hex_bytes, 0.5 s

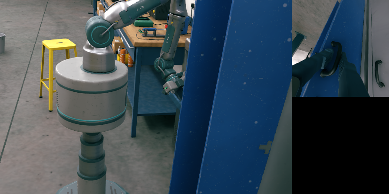R 253 678 1341, 50 62 -61, 78 0 63, 21. Camera 1583, 3 43 90, 100 -8 0

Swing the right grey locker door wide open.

A0A91E51F7397DF72E9A6
